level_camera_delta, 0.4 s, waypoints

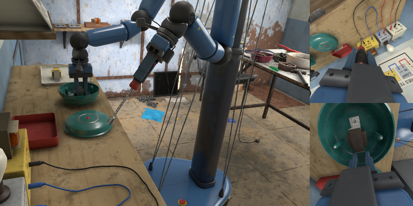R -287 483 1127, 1 100 0, 93 -1 36, 24. L -21 268 770, -49 79 -36, -11 -47 -88, 33. Base. Camera 1350, 3 41 91, 100 -8 0

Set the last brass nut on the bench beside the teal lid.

R499542500500500500500 L500500500500500500467 B500500500
